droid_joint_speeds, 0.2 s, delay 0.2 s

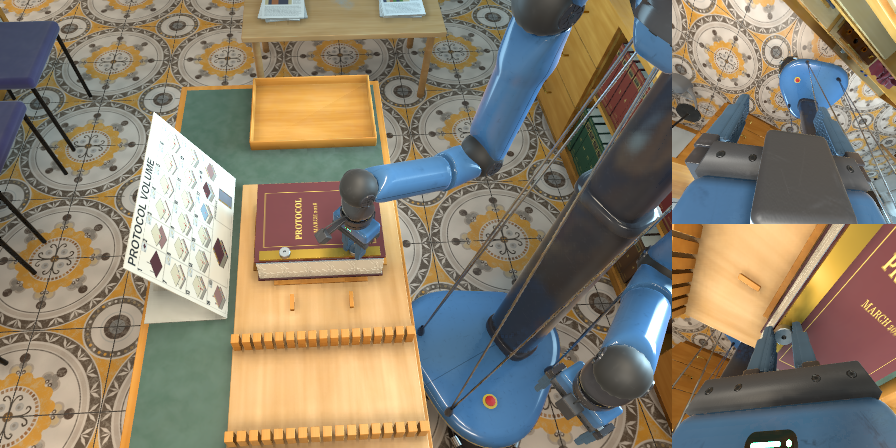R joints 1 -2 111 0 -108 161, 415 -219 117, 0 1 -100, 32 -95 -1, 25. L joints 19 -22 137 0 -115 -19, 269 281 167, 0 0 -100, 0 -100 0, 94. Torso joints 825. Base. Camera 743 282 1105, -27 -49 -83, -88 48 1

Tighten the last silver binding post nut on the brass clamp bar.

[-0.01, -0.01, 0.01, -0.02, 0.01, 0.02, 0.47, 0.00, 0.00, 0.00, 0.00, 0.00, 0.00, 0.00, 0.000, 0.000, 0.000, 0.00]
